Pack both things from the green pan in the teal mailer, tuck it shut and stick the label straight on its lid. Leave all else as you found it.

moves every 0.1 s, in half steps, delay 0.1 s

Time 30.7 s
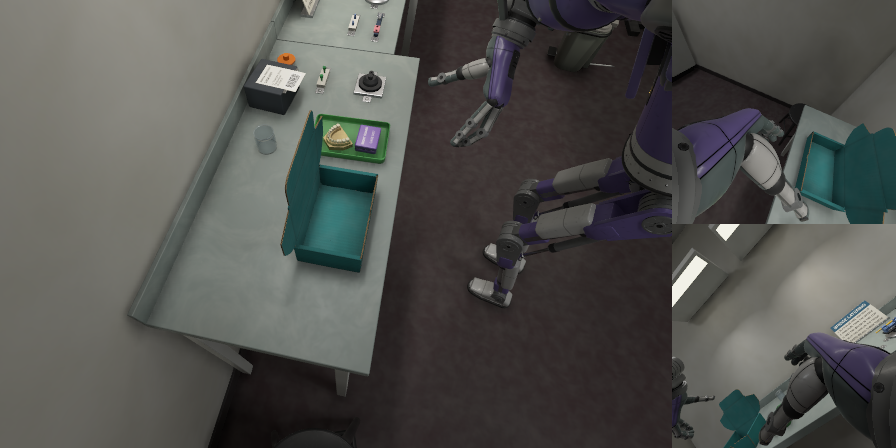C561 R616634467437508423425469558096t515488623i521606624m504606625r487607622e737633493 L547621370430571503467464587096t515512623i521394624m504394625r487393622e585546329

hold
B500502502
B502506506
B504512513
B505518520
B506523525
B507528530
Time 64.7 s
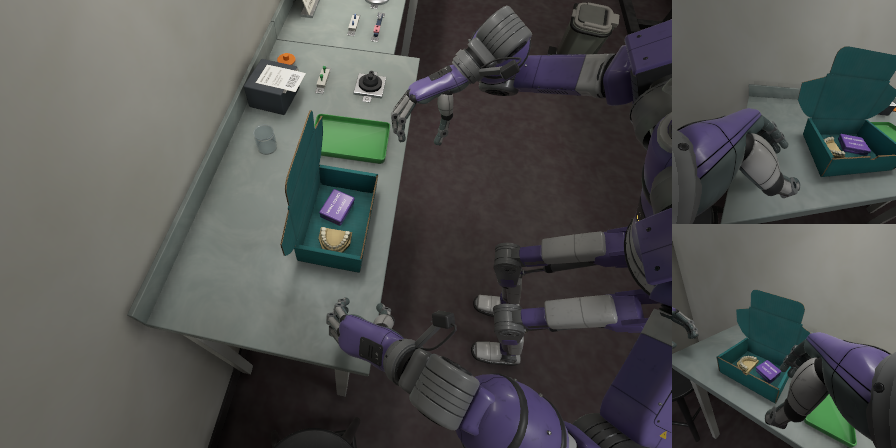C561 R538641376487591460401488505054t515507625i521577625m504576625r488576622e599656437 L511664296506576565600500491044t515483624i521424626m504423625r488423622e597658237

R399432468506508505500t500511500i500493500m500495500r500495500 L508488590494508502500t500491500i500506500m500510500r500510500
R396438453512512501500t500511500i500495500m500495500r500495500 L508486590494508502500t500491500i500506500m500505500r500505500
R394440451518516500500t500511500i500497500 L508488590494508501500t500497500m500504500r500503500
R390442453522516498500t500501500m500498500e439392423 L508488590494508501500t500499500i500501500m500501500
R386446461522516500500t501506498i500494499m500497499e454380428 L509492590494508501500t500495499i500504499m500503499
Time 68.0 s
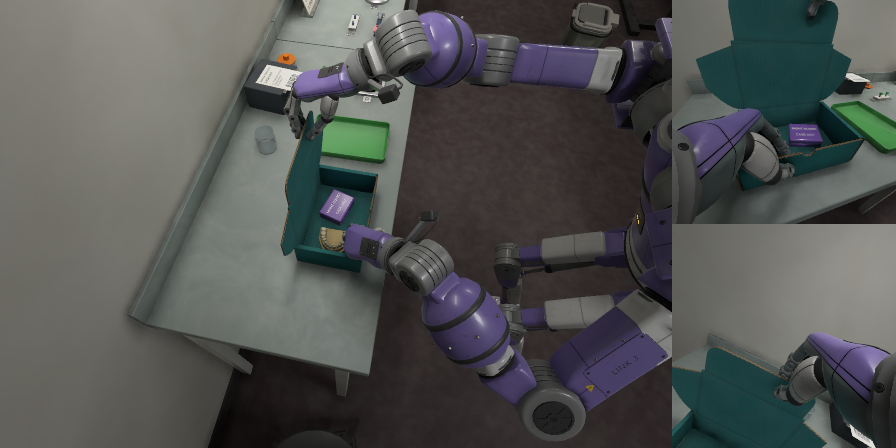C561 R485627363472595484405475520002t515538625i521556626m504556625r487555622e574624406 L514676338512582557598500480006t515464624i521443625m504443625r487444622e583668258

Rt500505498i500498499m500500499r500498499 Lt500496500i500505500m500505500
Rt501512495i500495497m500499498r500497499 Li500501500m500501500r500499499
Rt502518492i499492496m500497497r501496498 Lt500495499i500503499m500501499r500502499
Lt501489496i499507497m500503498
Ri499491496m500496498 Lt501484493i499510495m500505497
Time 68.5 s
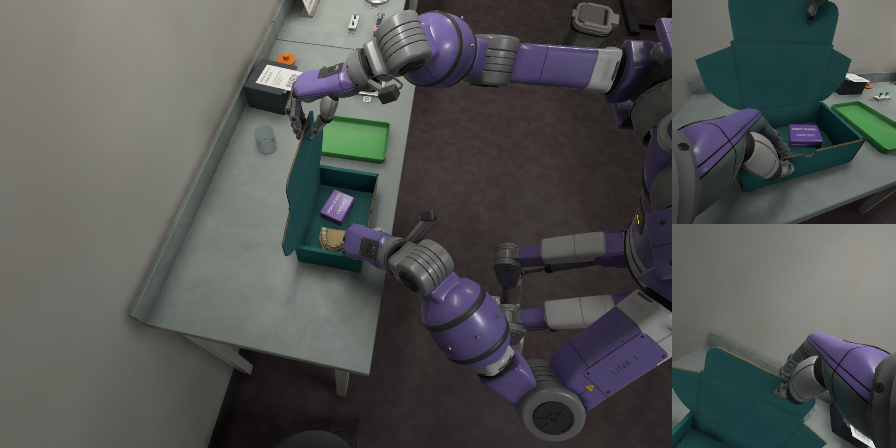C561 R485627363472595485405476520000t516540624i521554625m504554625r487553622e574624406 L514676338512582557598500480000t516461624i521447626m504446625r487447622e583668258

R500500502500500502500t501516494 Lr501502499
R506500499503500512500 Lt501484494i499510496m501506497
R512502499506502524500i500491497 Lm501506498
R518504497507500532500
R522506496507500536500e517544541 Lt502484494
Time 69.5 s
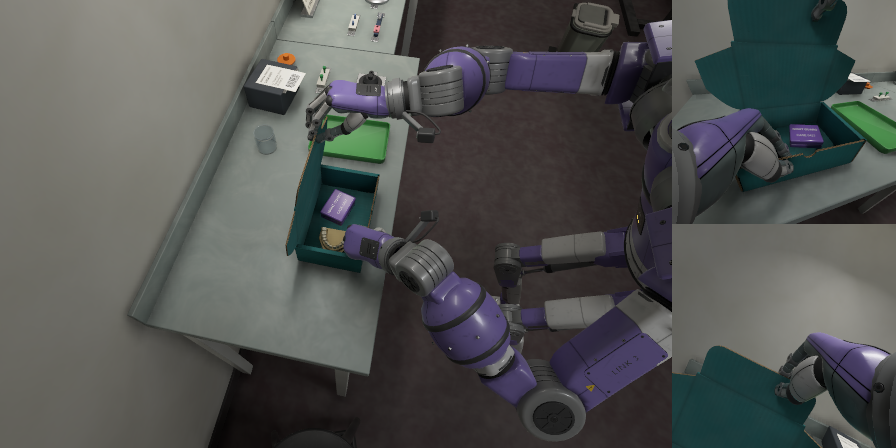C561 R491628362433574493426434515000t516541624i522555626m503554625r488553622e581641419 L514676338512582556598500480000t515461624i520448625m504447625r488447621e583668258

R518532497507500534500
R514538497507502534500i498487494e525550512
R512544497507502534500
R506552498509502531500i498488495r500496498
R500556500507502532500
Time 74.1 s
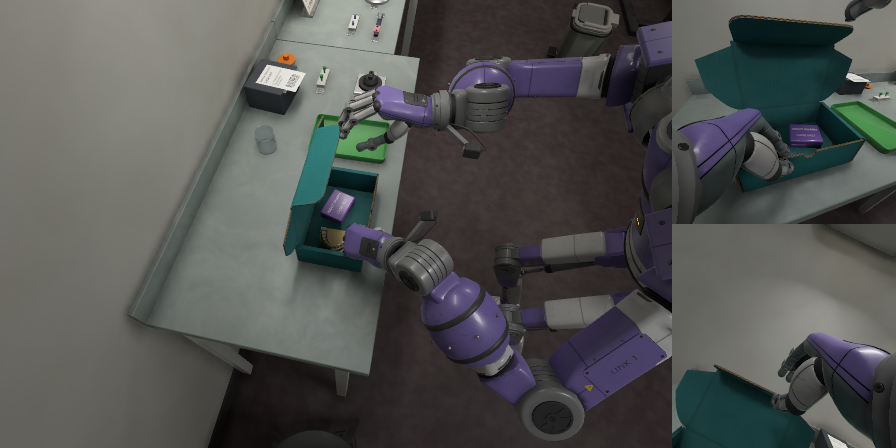C561 R507626359429570494430430514027t515526624i521568626m504568626r487568622e583646420 L514676338512582557598500480000t516461624i521448626m504448625r487447621e582668258

hold
hold
R498500518498500498500t501503500i500498500m500499500r500499500 Lt501492497i500504498m500503498r500501500
R495502537496498496500t501507499i500495499m500497499 Lt501500500i500501500m500501500r499500500
R495498557489496491500t500503500i500498500m500498500 Lt500501500i500499500m500499500r500499500
R497494564485494487500t500499500r500499500e526494548 L500498500t500501500i500498500m500498500r500498500
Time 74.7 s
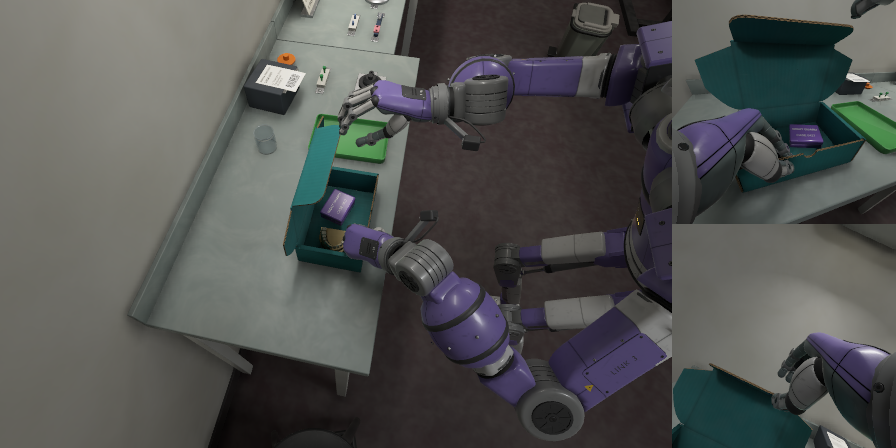C561 R506626362430571492429432515024t515528624i521566625m504567625r487568622e584646423 L514676338512582557598500480000t516462624i521448626m504448625r487447622e582668258

R496492569481494486500e528490552 L500478502t500502500i500497500m500497500r500497500
R490496569481494486500 L500456502t500502500i500497500m500497500r500496500
R484502568481494484500 L498436494t500508500i500490500m500491500r500491500
R480504568481494484500 L490428481502500502500t500509500i500489500m500489500r500490500
R475508566481494484500 L475426460504496504500t500507500r500491500
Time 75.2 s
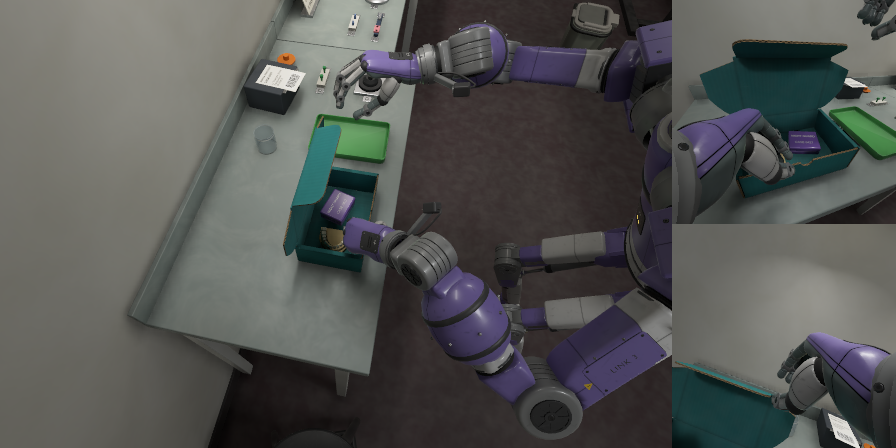C561 R504625380442578475419446521024t515527624i521566625m504566626r487567622e592645436 L514666337511582557598500480012t516468624i521441626m504441625r487440621e579663258

R473512562483494485500 L459430445506492505500
R471516563483494485500 L445436438507488507500
R469518563481494484500 L437440439507486509500
R469520561481494484500 L431444444507484511500
R469520557481494486500 L429444446507484511500t499500500
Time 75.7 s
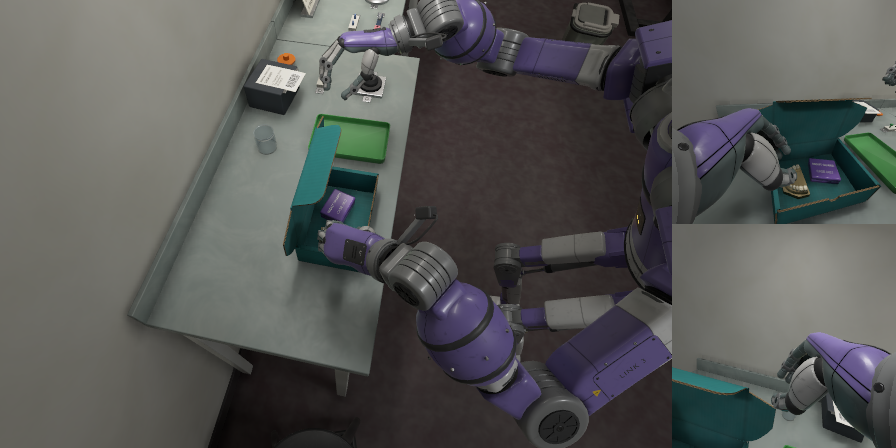C561 R498629395454580460411461524024t515527624i521566625m504566626r487567622e595644440 L503650325503579561599506488024t516473624i521434626m504434626r487433621e576657255

R466522553481494486500 L425444446507488509500
R466524549481494486500 L423444446508494505500
R469528539481494486500 L419446449508502501500
R474528524483494485500 L420450451508506495500
R486522501485494487500 L431462464507510491500
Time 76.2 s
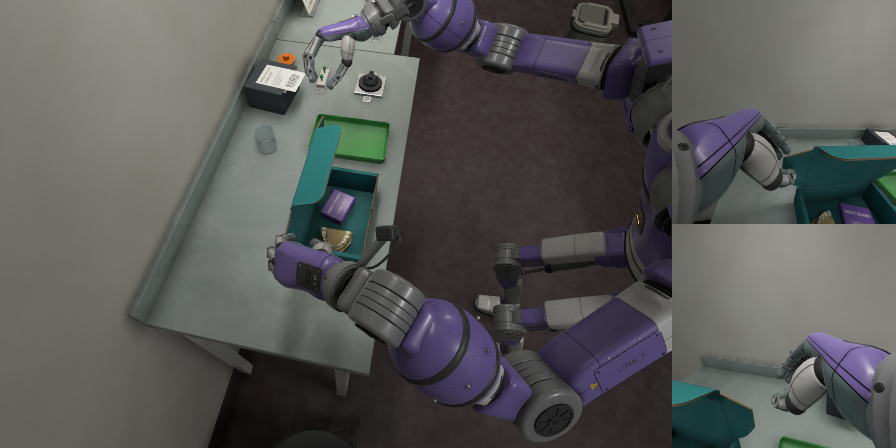C561 R490635407468576444406477524024t515527624i521566625m504566626r487567622e593641439 L483636311494574566599512495024t515473624i521434626m504434626r487433621e568647258

R498516480487496489500 L442478477507512489500
R505514467487496489500 L455492488505514490500
R508514455485496487500 L487524515505514490500
R512512447483496487500e495508492 L519556541507514491500
R512512455487496489500 L528566544505508494500
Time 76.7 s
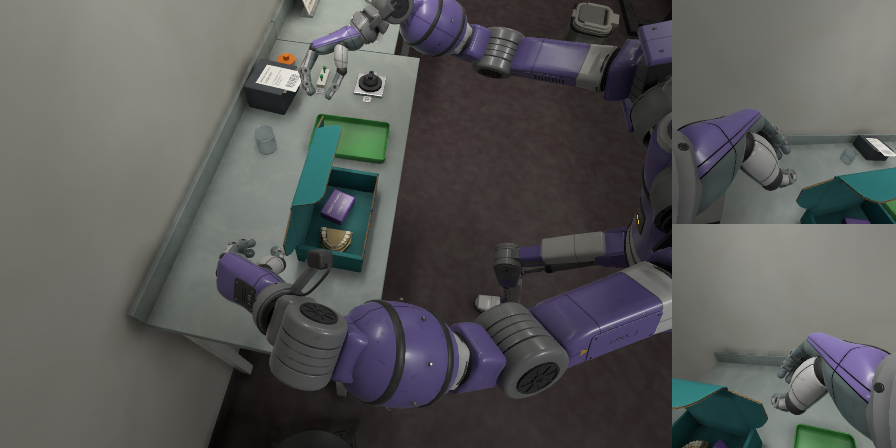C561 R490639402479571433403491522024t515527624i521566625m504566626r487567622e590642435 L471631307508570571599504484024t515473624i521434626m504434626r487433621e558630270

R508512473491496493500 L519546533506504496500
R503508490496498496500 L510522519
hold
hold
hold
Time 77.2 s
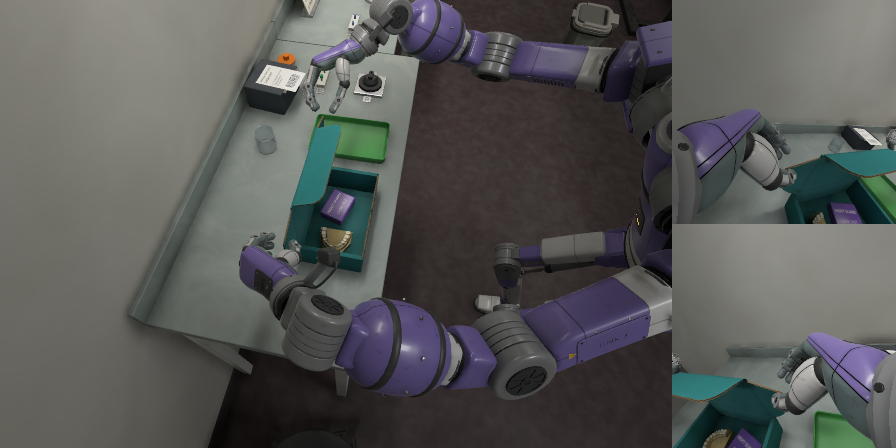C561 R492641395484567428402499520024t515527624i521566625m504566626r487567622e590643435 L475641314514567573598502480024t515473624i521434626m504434626r487433621e560640270

R500500500
hold
R500502496 L500504502
R497514484 L503514516
R494528470 L505526532
R491534463498500498500 L507534540
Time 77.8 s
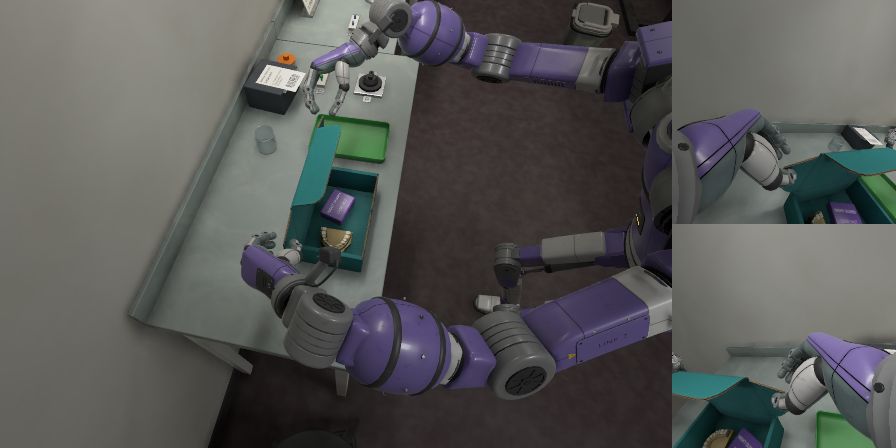C561 R491644392484567428402499520024t515527624i521566625m504566626r487567622e590645433 L476644317514567573598501480024t515473624i521434626m504434626r487433621e561642271

R491530465 L507532536
R496520478 L504520520
R499508492
hold
hold
Rt500504500i500495500m500494500r500494500 Lt500495500i500507500m500506500r500505500
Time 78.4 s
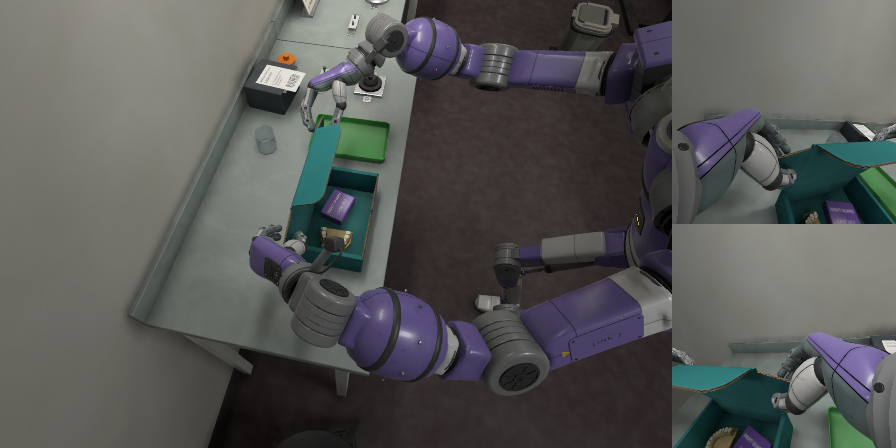C561 R490648387485567427402499520024t515527624i521566625m504566626r487567622e589647431 L477648322514567573598501480024t515473624i521434626m504434626r487433621e562646272

hold
Rt500504500i500494500m500494500r500494500 Lt500495500i500507500m500506500r500505500
Rt500504500i500494500m500494500r500494500 Lt500495500i500507500m500506500r500505500
Rt500504500i500494500m500494500r500494500 Lt500496500i500507500m500506500r500505500
Rt500504500i500494499m500494499r500494500 Lt500496500i500507499m500506499r500505500
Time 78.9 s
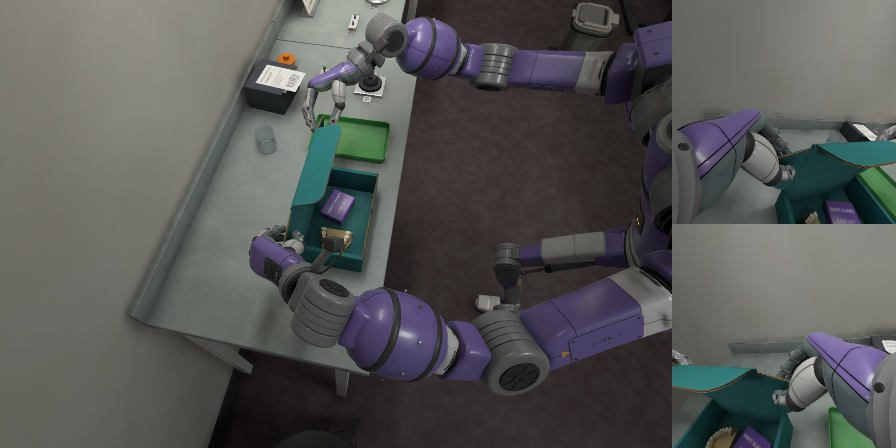C561 R490648387485567427402499520009t515533624i521558626m504557626r487558622e589647431 L477648322514567573598501480007t515466624i521444626m504443626r487441622e562646272

Rt500504500i500494499m500494499r500494500 Lt500495500i500506499m500506499r500505500
Rt500504500i500495500m500495500r500495500 Lt500495500i500502499m500505500r500505500
Rt500504500 Lt500499500i500501500m500501501r500505500
Rt500501500i499500500m499500500r500497499 Lt501495498i499504498m500500499r500508500
Rt500506498i499498499m500499499r500496499 Lt501490496i499507497m501501498
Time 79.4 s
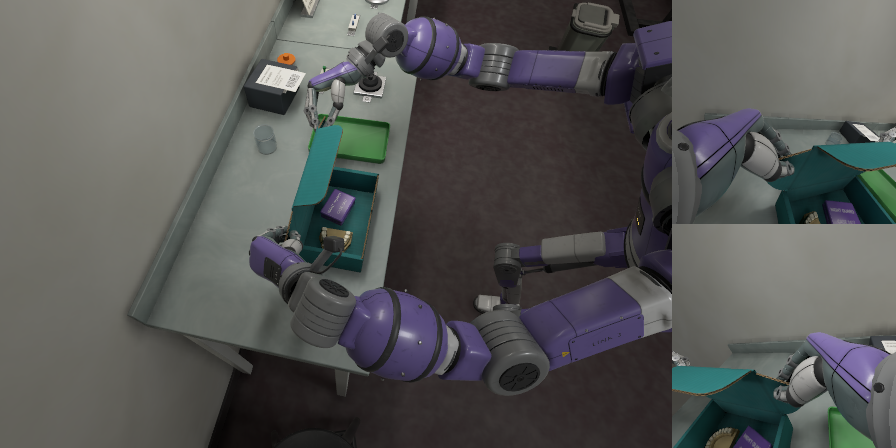C561 R490648387485567427402499520001t515536625i521552626m504552626r487552622e589647431 L477648322514567573598501480001t515463625i521447626m504447626r487447622e562646272

Rt501511496i499496498m500498498r501497499 Lt501486495i499508497m501503498r501502499
Rt501513495i500494497m500496498 Lm500502499r501503499
Rr501497499 Lm500502499
R502500500500506500500t501512496i500493497m500495498 L502500500500494500500i500508497r500502499
R504500500500518500500 L504500500500482498500r501503499
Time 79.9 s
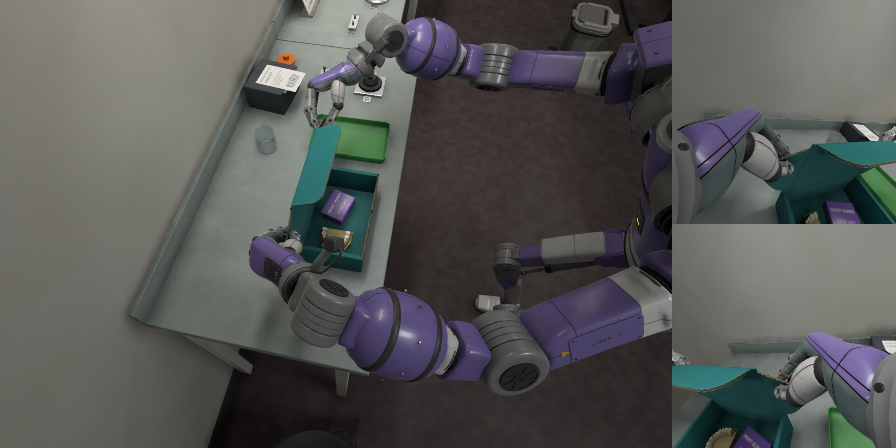C561 R490648387484567427402499520000t515538624i521552625m504552625r487551622e589647431 L477648322514567573598502480000t515462624i521449625m504448624r487450622e562646272

R508500499500528500500 L508502499500470498500
R510500497500534500500m501496498 L510500499500464500500
R510500495500538500500 L512500499500462500500
R510502495500540500500 L512502499502462500500e524524476
R509500493498540500500 L512502501502462500500
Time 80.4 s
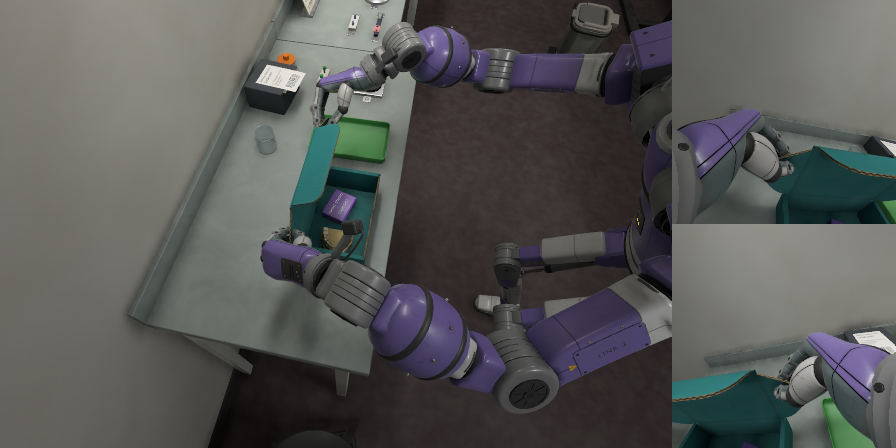C561 R491648387465567435411499546000t515537624i521551625m504551625r487551623e592651433 L478648322493567574600501509000t515462624i522449625m504448624r488449623e567653266

R511502493498538498500 L512502503502462500500i499506497r500505497
R511502491498538498500 L512502505502460498500
R511502491500540500500t501513496i499496499r501495498 L514502505502460498500
R511502489500540500500e486506473 L516502505500462498500
R513502485498540498500 L517502507500462498500
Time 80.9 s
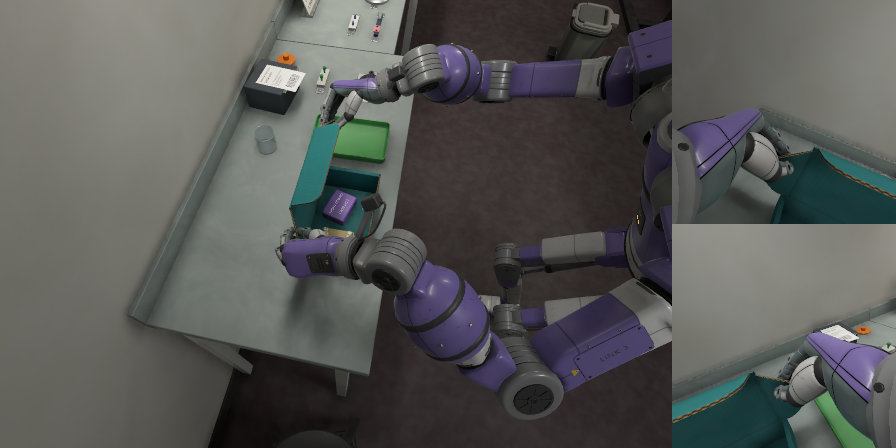C561 R494648386443566452435498576000t515537624i521551625m504551625r487552623e591655427 L481648322466567567590501544000t515463624i522449625m504448624r486448622e571660265

R514502481498540498500 L519502510502460500500
R514502477500538498500 L521502514502460500500
R514502471500538500500 L522502522502462500500
R511502465500534500500 L520502528500466498500
R509504461498526502500i500493497 L523504532502474502500e491506539
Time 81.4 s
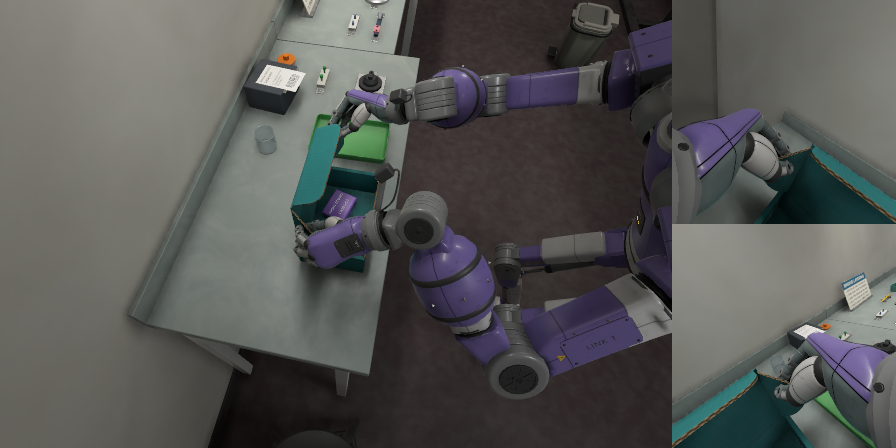C561 R497648382430566472461499592000t515538624i520552626m504551625r487550622e587656418 L485648325447566553572501570000t515462624i522448625m504448624r487450622e571663272

R509506459501516506500 L525506534502484506500
R517512462503508512500 L529512530503492512500
R526518470503502518500e514524501 L534518519503500518500t499490497
R530526475504496522500t498509497 L537526511504504522500
R532530479504494524500 L537532507504506524500
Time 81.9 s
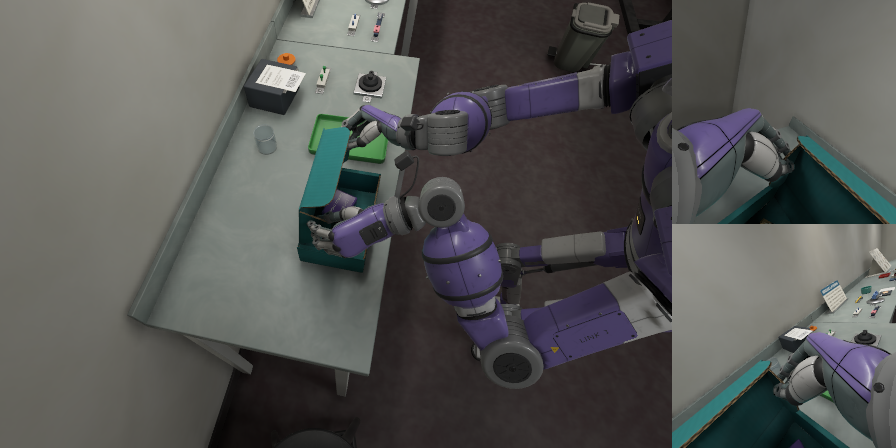C561 R501650376420558482474494596000t518540624i521557627m504553626r488547621e586659411 L492650328434558547561506579000t517460624i522442627m504447625r487453620e573668276

R531536481506494522500 L533536505504504524500
R527540484506494522500 L529540506506504522500t497492497i498515496r500499501
R525542486508490523500t496509497 L526544504508500523500e554534477
R521546490510484523500 L524546502508494523500
R518544495512478519500 L520546502510488519500
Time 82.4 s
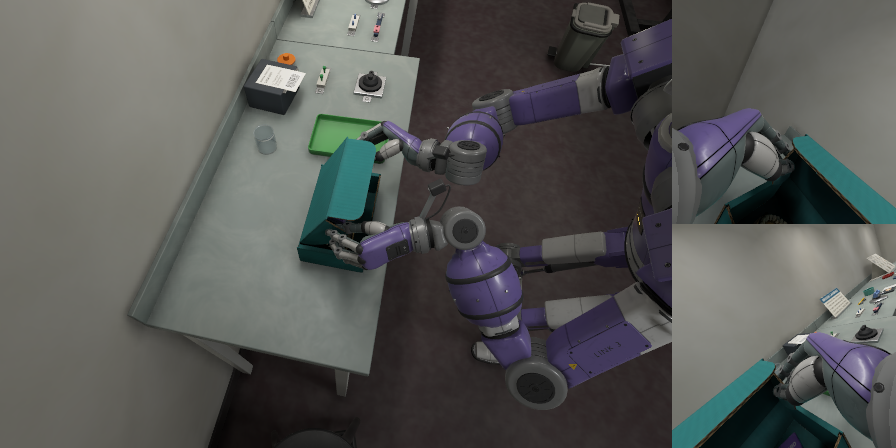C561 R509656374409539483474482595001t517539624i521558627m504552626r488547621e595668416 L500656327421538548557516581001t517460624i522442628m504448625r487452621e586678269

R512538497513476515500e536508549 L514538503511484515500
R508526497511480509500 L508528503509488509500
R501516494 L502518504504494504500
hold
L496508504
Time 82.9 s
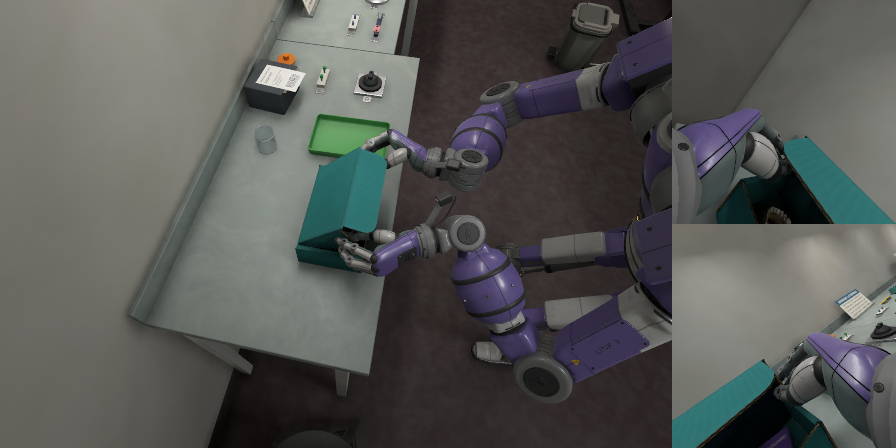C561 R512661374408530474466472590002t515537625i521557627m504552626r488547621e603671426 L503661326412525541546515588000t515461624i522444627m504448624r487452621e595685272

Rt499512496m500496498
R498506494t500506498i499494498m500498499 Lt499493497m500501499r500501500
R498504496502498498500t500499500i500499500m501500500 L498508502t499495498i499512496m500501500
Ri500501500m500501500r500501500 L500508500
Rt500498500i500502500m500502500r500502500 Lt498495498i499511496m500500501
R508502495t500498500m500503500r500503500 Lt499496498
R528500494500498498500t500497500i500502500m500503500r500504500
R548500494t500493500i500506499m500510500r500511500
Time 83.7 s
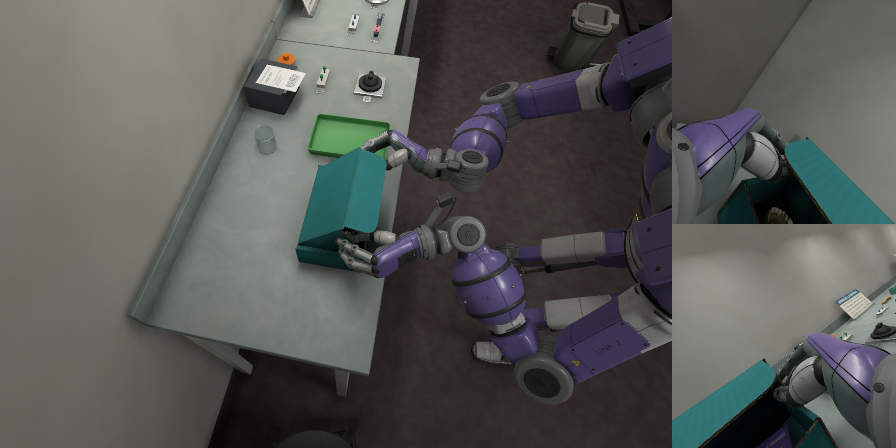C561 R513662374408530474466472590008t515535625i521561627m504554626r488549621e603671426 L503662325412525541546515588001t515462624i522445627m504448625r487453621e595685272

R562498493t500488500i500513498m500511500r500516501e523510514 Lt500495499m500501499
R560478495507494491500t500484500i500518497m500515499r500519501e510492521 L498506502498502498500
R549444492514484479500t500482499m500516499r500519501e488468529 Lr501501499
R531422483523474468500t500488500i500508500m500515500e460446521
R505420469529470459500r500512500e434430502
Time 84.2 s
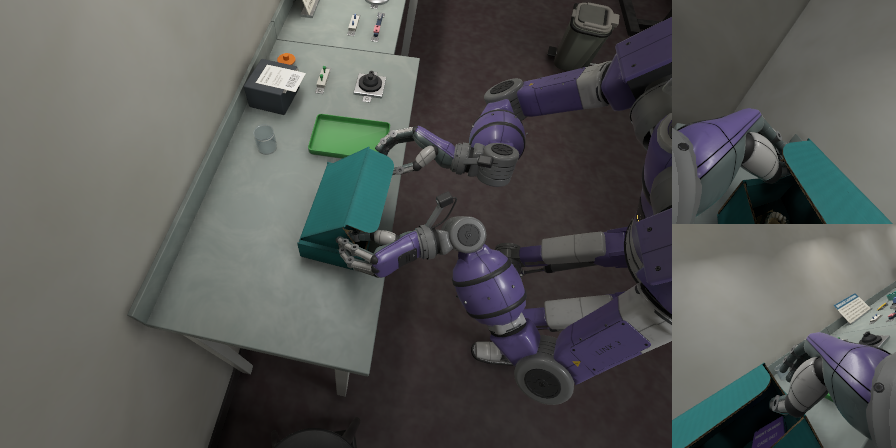C561 R527656372412537471459471587041t515519625i521579625m504571625r488570622e606671430 L503662326413525542546515587000t515463624i522447626m504448625r487453621e595685272

R492436453531468457500t500498500e424428480
R491456441529468457500e429432466 Lr499500500
R489474437525464458500
R477480438523460460500
R461484439521458462500
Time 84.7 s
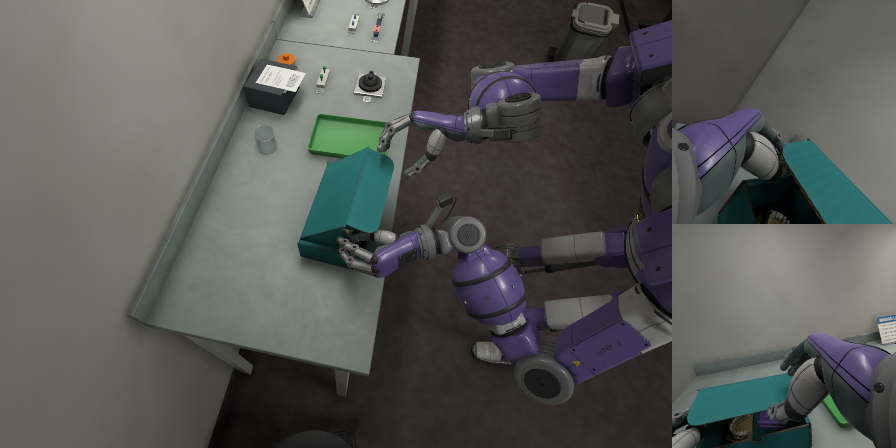C561 R527643358446575463424475559054t515512624i521582626m504581626r488582622e587651423 L503662326413525542547515587000t515463624i522447626m504448624r487452621e595685272

R445484442519458464500
R433492443517458466500e458426459
R423504444518462470500e462422457
R428518452514472477500e472442452
R445532462509484487500
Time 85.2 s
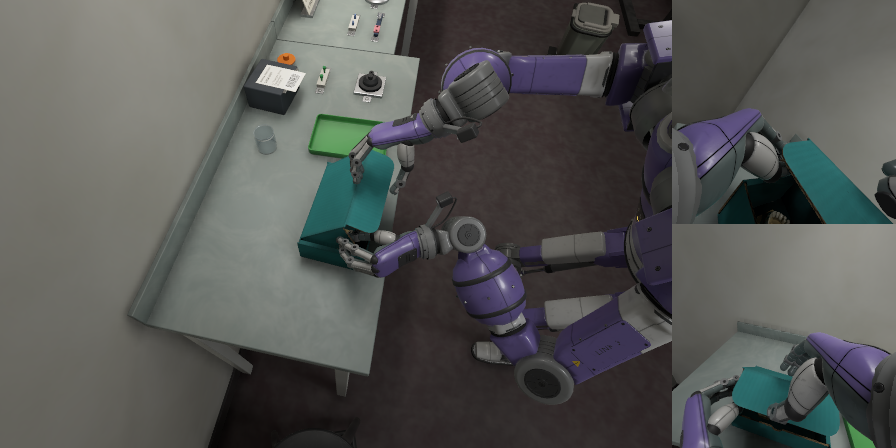C561 R515641345482592464404492528054t515512624i521582626m504581626r488582622e578637414 L503662326413525542546515587000t515463624i522447626m504448624r487452621e595685272

R466532477504494496500
R483522491
R492508499500500500500
hold
hold
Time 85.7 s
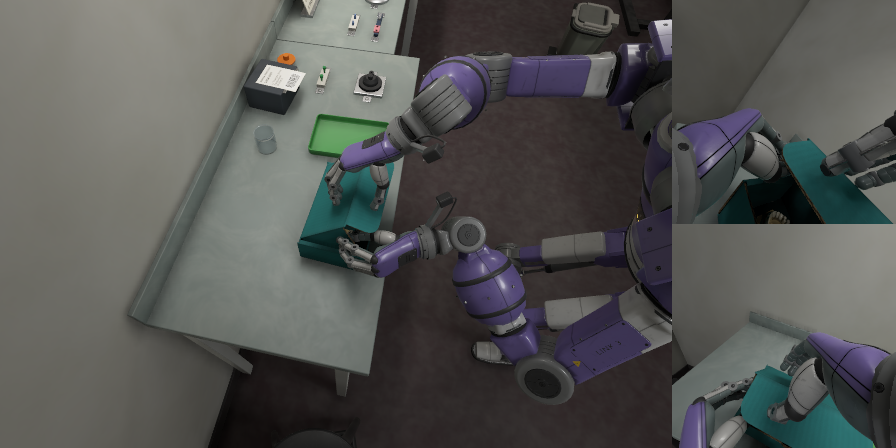C561 R507646339491594467402497520054t515512624i521582626m504581626r488582622e575634407 L503662326413525542547515587000t515463624i522447626m504448624r487452621e595685272

R500502500
hold
R502506502500502500500 Lt500498499i499504499
R506512503500506500500 L498502500t500501500i500501500
R510520503500510500500 Li500499500m500499500r500499500
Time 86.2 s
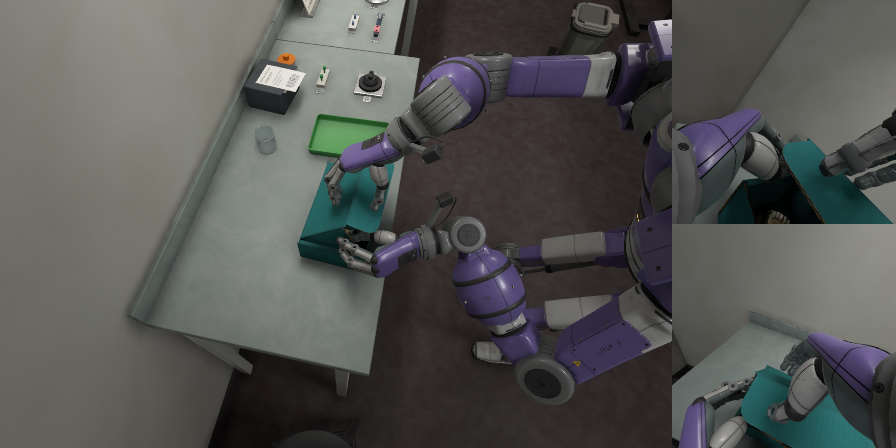C561 R508647339490594467402497521054t515512624i521582626m504581626r488582622e576635407 L503662326413525542547515587001t515463624i522447626m504448624r487452621e595685271

R512522503500510502500 Lt500502500i500498500m500498500r500498500
R508516501500508502500 L498502502500500500500t500502500i500497500m500497500r500497500
Lt500503500i500497500m500496500r500496500
L508500495500506500500t500508500i500490499m500490500r500489500
L525502486500518500500t500513500i500486499m500485501r500485501
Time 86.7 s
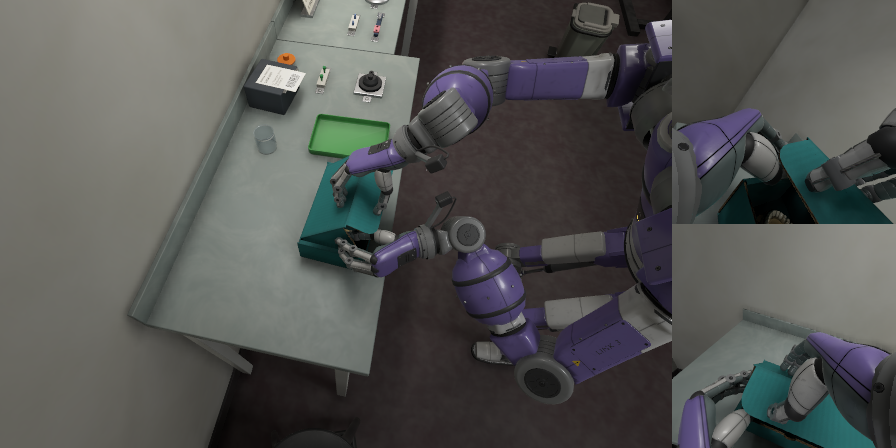C561 R509650340487594468404496527054t515512624i521582626m505582626r488583622e576637408 L503662326413526542547515587007t515466624i522443626m504445624r487449621e596685271

Rm499499500r499499499 L538502469500526500500t500516500i499482499m500485501r500482500e537476411
L544502448500524500500t500518500i499482500m500483501r501482501e545464394
Rm499499499 L533498437494524499500t500518500i499482500m500482500r501480500e542440382
L511492439484532497500t500519500i500483500m500481500r500478500e528408377
L486484455476540496500t500519500i500482500m500480500r500479500e503386389
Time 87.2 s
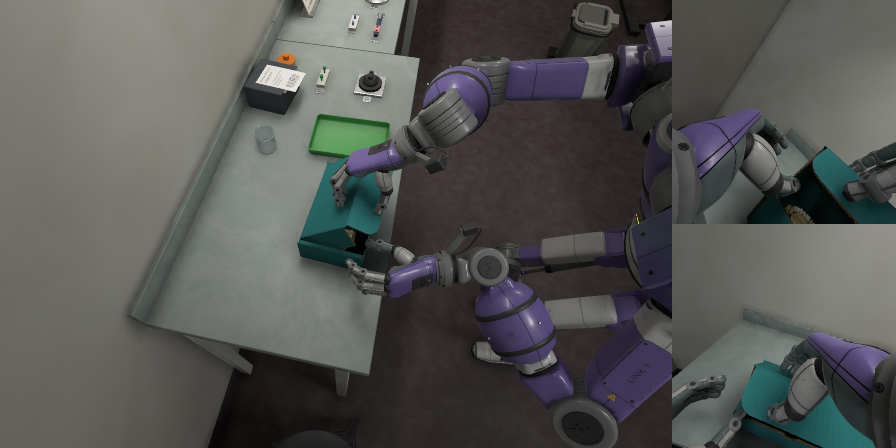C561 R509650340487594468404496527055t515512624i521582626m504582625r487582621e576637408 L512662316424528559564517575057t515490625i521417626m504419625r488421622e605672244

R500502500 L466486483469546495500t500518499i500484500m500481500r500482500e477388422
Rr500499501 L454488506467548495500t500513498i500489499m500484500r500486500e462402453
L451492512467550495500i500492498r500491500e455410472
Rt500501500 L451492512469548495500r500493499
L457494510472542496500
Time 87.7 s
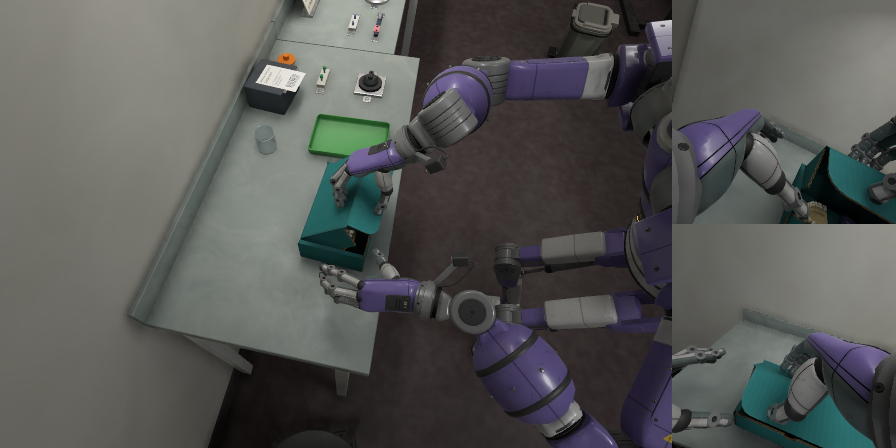C561 R509651340487594468404496527055t515512624i521582626m504582625r487582622e576637408 L504661314451547574587528540096t515512623i521399626m504395626r487397622e598651232

Rm501499501r500498500 L461494511474540496500e452440506
L465494513478536498500r500499500e453444512
L467494513480532498500e455448516
L469496511480528498500
L467494513478530496500
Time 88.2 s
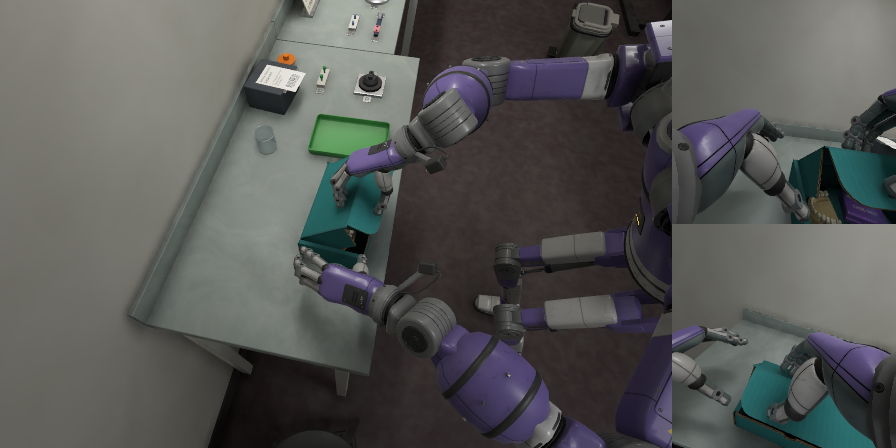C561 R509651340487594468404496527054t515512624i521582626m504581626r487582622e576637408 L496660317478564574595530502096t515513623i521398625m504394626r488393621e587636234

L465494517476534496500e449498542
R500502500 L464492521476540496500e443510557
Rm499500499 L462496525472544496500
L460496531470548497500
L465512537467550495500
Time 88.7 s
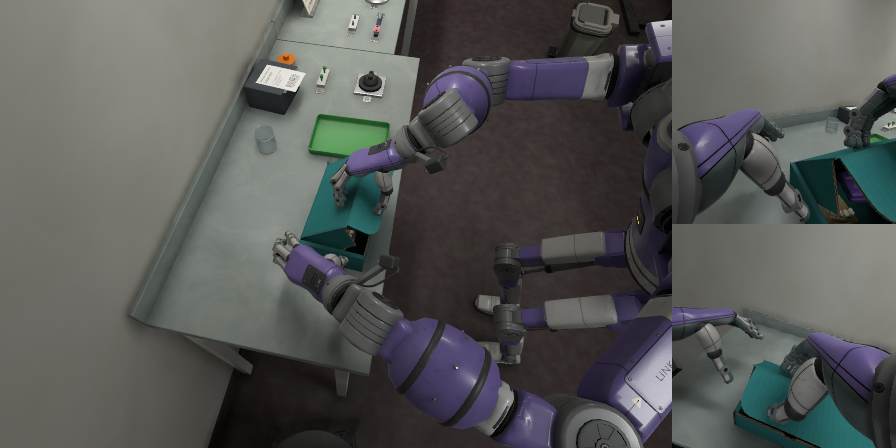C561 R509651340487594468404496527054t515512624i521582626m504581626r487582622e576637408 L487659320502579562591523467096t515513623i521398625m504394626r488393621e573633246

L473530540465550495500
L489550539468546497500
L501560536472542496500
L508562527478530498500
Rt499500500 L510552519486516499500
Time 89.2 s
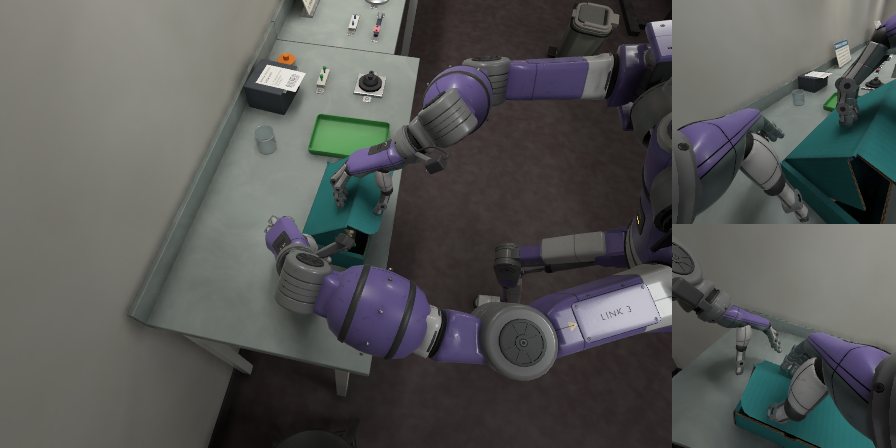C561 R509651340487594468404496527054t515512624i521582626m503581625r487582622e576637408 L484668330527591531568505427096t515513623i521398625m504394626r488393621e556630277

L507536507494508501500
L502516504
L500504502500500500500
Rr500499499
hold
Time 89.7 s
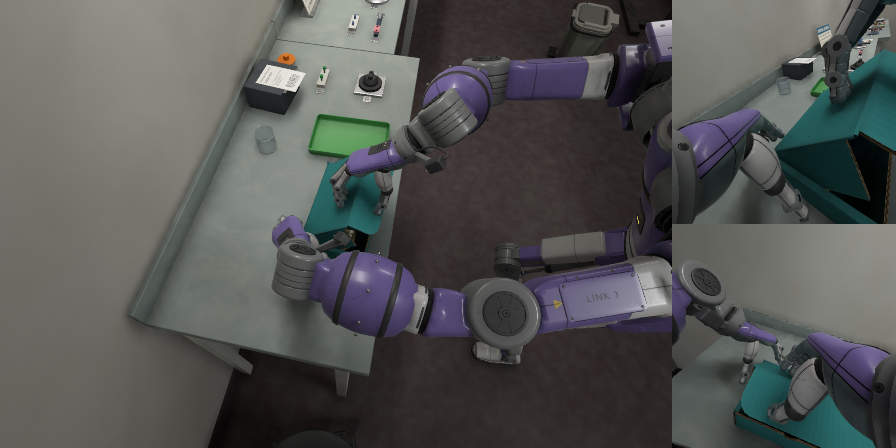C561 R509651340487594468404496527054t515512624i521582626m503581625r487582622e576637408 L485676332529593524562500421096t515513623i521398625m504394626r488393621e555631283

hold
hold
hold
Rr500499501 L500498498
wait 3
R504508500503500510500t500505500i500495500m501496501 L504502502
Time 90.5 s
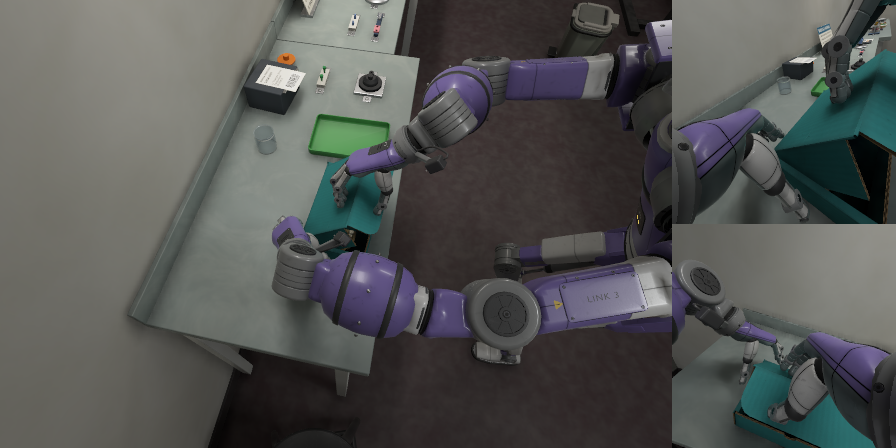C561 R509651340487594468404496527054t515512624i521582626m503581625r487582622e576637408 L485675332530593524562500422096t515513623i521398625m504394626r488393621e555631283

R508512501506500522500r500500499 L510506501
R508516501508500529500i500495500m501500500 L514508501
R506516499509500533500t500505500i500496500m500501500r500501500 L512508503
R504512498509500531500m499498499r500499501 L508506501
R504510498506500526500t500506499i500496499m499496499e507512513 L506504501i501496499
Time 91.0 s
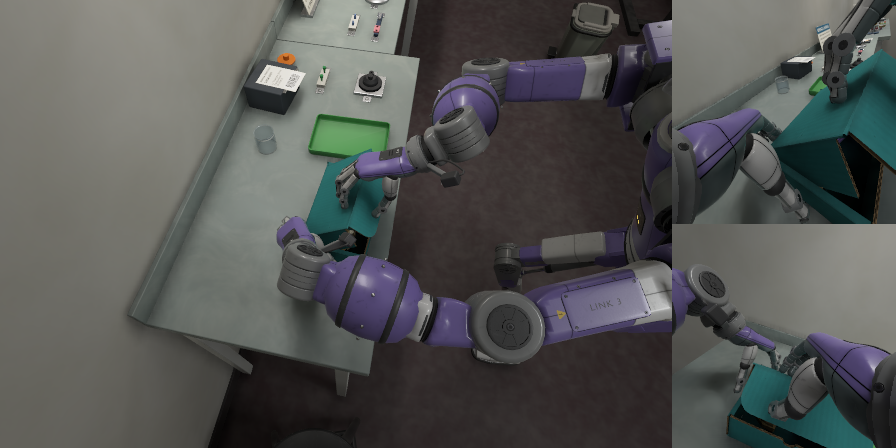C561 R510653340470591473406477526046t515517624i521576626m505580625r487582621e578641411 L487677332529593524562500422096t515513623i520397625m504394626r488393621e556633278

R502508500506500524500t500506499i500496499m500495499r500499500 L504504500i501496499
R500508500506500524500t500506499i500495499m500496500r500499500 Li501496499
R498512500508500525500r500499500 Li501497499
R494514502508500523500t500505499m500497500 Li501500500
R488518503i499496500r500499500 Li500501500
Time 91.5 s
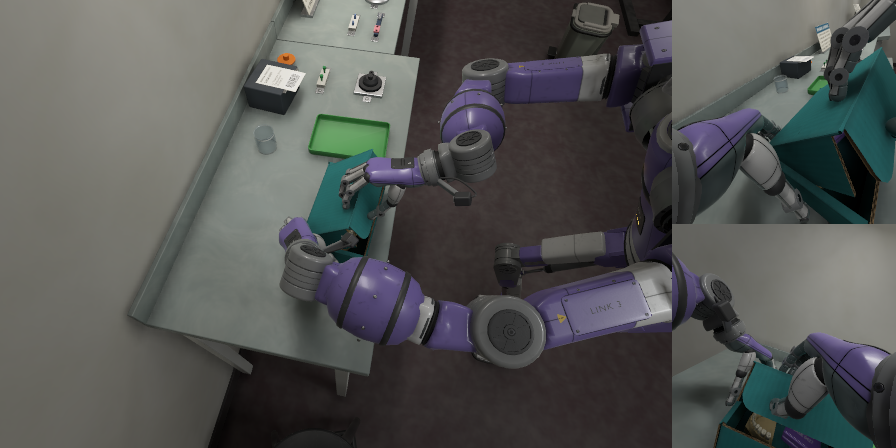C561 R510655340450584479414455524039t515520624i521573625m504576625r488580622e580645414 L488677332529593524562500422096t515513623i521393624m504394626r488393621e557634277

R482522505500500500500t500505500m500498500r500499500
R482526505497500492500t500505500i500496500
R486526505497500492500m500498500r500499500
R492528503t500505499m500498500
R500526500502500504500t500504499 Li500501501
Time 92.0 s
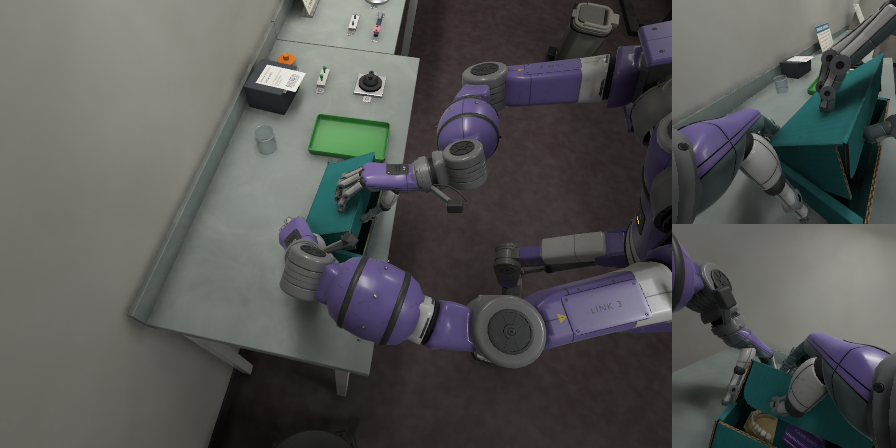C561 R507659341448583479415453523035t516522624i521571625m504574625r488579622e581648414 L488677332529593524562500422096t515513623i521393624m504394626r488393621e556634277

R506526499505500516500t499502500i500499500m500499500r500499500e508516505 L500500500
R510526499506500522500t499501500e510520505 Li501502501
R512522497506500522500i499500500m500500501e512522503 Li501503501
R514520497506502522500t500501500e512522501 Li501504501
R516516497506502522500
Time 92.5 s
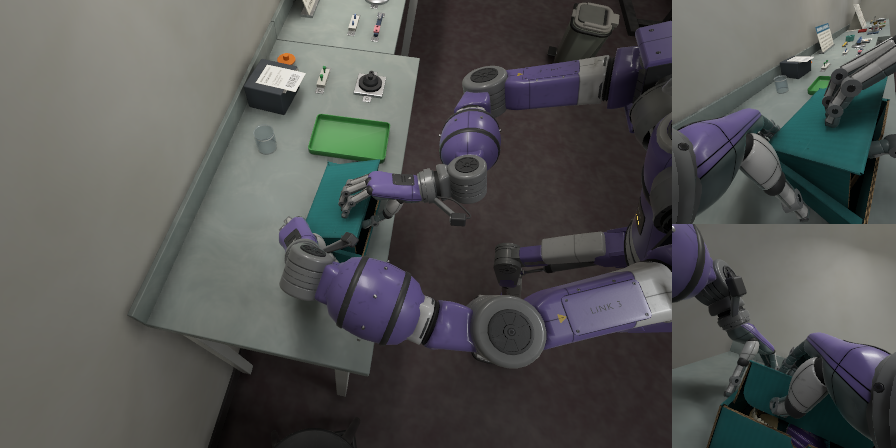C561 R509663340438576481422441521037t515521624i521571625m504574625r488578622e583652415 L488677332529593524562500422096t515513623i521392623m504394626r488393621e556634277

R516514497506500520500t499500500i500499500m500499499 Li501503501
R510510497505500514500m500498499
R504506498 Li500504501
R500502500500500502500t499500500 Li500505501
R500502500 Li500506502
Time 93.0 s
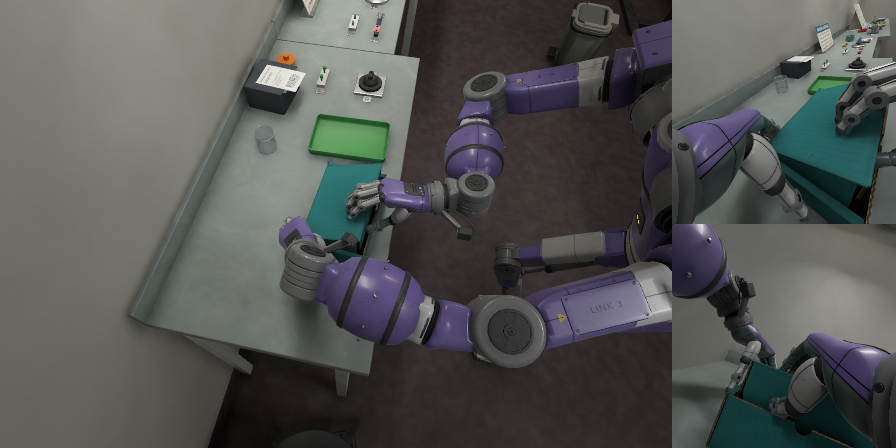C561 R511666339428568485431431519039t516520624i521573626m504576626r488578622e585656415 L488677332530593524562500422096t515513623i521395624m504394626r488393621e557634277

Li500506502
Li500508502
R500502500500500498500i500499500m500499500
R500498500497500486500 Li501508502
R500496500492502471500t500499500i500501500m500501500r500501500 Li501507502
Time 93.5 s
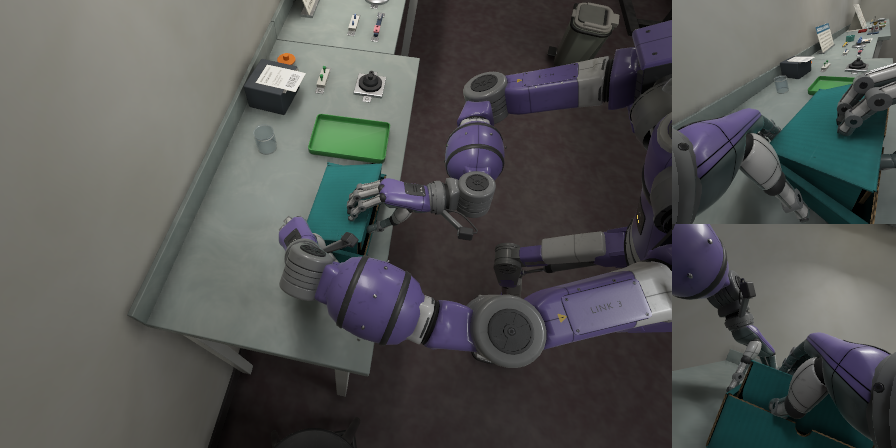C561 R512666339429569484430432519039t515519624i521573626m504575626r488578622e586656415 L488677333529593524562500422096t515513623i520399625m504394626r488393621e557634277

R502496498489502463500t500499500i500502500m500502500r500502500 Li501508502
R506498498491500463500t500499500i500503500m500502500r500503500e487480493
R508506497491500463500t500499500i500503500m500502500r500503500
R508512497489500463500t500495500i500507500m500504500r500506500
R506516498489500465500t500491500i500510500m500508500r500510500
